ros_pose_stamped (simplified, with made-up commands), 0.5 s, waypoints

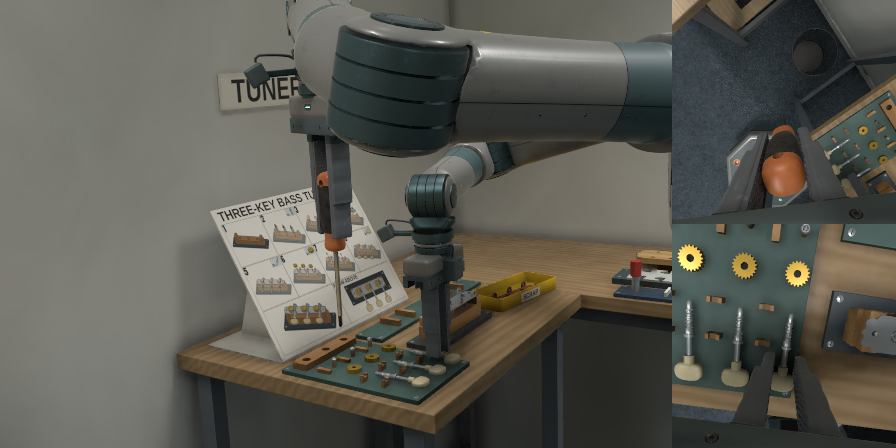R 484 44 31, -1 0 -100, -14 -99 1, 22. L 502 350 300, -1 -1 -100, 80 -59 0, 33. Base. Camera 67 1153 475, 47 -86 -19, -88 -46 -6
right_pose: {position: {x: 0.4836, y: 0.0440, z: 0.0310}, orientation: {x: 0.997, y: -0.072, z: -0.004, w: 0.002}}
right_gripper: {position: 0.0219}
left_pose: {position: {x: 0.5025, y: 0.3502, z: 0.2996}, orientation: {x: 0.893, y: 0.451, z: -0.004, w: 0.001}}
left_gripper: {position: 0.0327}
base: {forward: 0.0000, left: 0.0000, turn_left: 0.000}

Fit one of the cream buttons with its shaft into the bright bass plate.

right_pose: {position: {x: 0.4837, y: 0.0436, z: 0.0209}, orientation: {x: 0.997, y: -0.073, z: -0.003, w: 0.001}}
left_pose: {position: {x: 0.5023, y: 0.3499, z: 0.3000}, orientation: {x: 0.895, y: 0.447, z: -0.002, w: -0.001}}
left_gripper: {position: 0.0229}
base: {forward: 0.0000, left: 0.0002, turn_left: 0.000}
